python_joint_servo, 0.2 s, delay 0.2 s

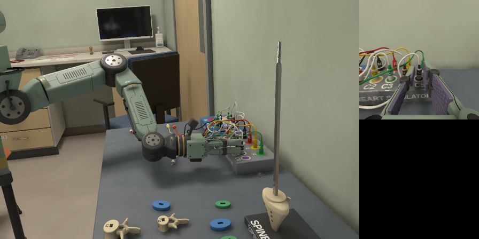R joints -28 102 121 110 4 -74 56, 898 -163 832, 100 -7 -7, -7 -100 2, 19. Torso joints 568. Base. Camera 608 -1082 1221, 13 94 -30, 99 -16 -6
arm.servo_j([-0.490, 1.783, 2.114, 1.913, 0.067, -1.297, 0.970])
arm.gripper.move(0.019)
torso.move(0.568)
base.move(0.000, 0.000, 0.000)

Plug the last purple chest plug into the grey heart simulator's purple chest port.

arm.servo_j([-0.509, 1.826, 1.948, 1.941, -0.290, -1.296, 1.029])
